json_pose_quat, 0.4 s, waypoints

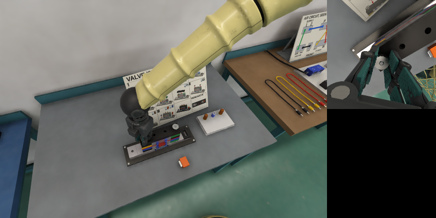R 725 -197 984, 0 0 -100, -100 -3 0, 23. Base. Camera 527 -21 1544, 30 -49 -82, -85 -53 2
{"arm": {"position": [0.725, -0.197, 0.984], "rotation": [0.002, -0.719, 0.695, 0.000], "gripper": 0.023}, "base": [0.000, 0.000, 0.000]}

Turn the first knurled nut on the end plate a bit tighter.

{"arm": {"position": [0.724, -0.195, 0.985], "rotation": [0.004, -0.715, 0.699, 0.000], "gripper": 0.038}}
